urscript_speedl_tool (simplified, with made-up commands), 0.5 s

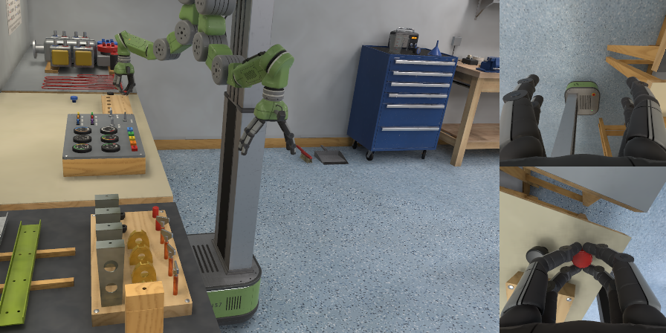R -572 621 2402, 0 100 0, 80 0 60, 0, tips 19 -8 144, 18 8 145, -18 7 145, -18 -9 146. L 94 478 1342, 0 100 0, -96 0 -27, 126, tips 18 74 147, 18 -74 147, -18 -74 147, -18 74 147. Base. Camera 647, 3 37 93, 100 -9 0

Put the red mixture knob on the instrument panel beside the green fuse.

right: speedl(in_tool([-0.009, -0.009, -0.092, 0.00, 0.00, -0.19]), a=5)
right: rq_move(255)
right: set_thumb([0.000, 0.000, 0.000])
right: set_index([0.000, 0.000, 0.000])
right: set_middle([0.000, 0.000, 0.000])
right: set_ring([0.000, 0.000, 0.000])
left: speedl(in_tool([0.000, 0.000, 0.000, 0.00, 0.00, 0.00]), a=5)
left: rq_move(0)
left: set_thumb([0.000, 0.000, 0.000])
left: set_index([0.000, 0.000, 0.000])
left: set_middle([0.000, 0.000, 0.000])
left: set_ring([0.000, 0.000, 0.000])
set_base([0.000, 0.000, 0.000])
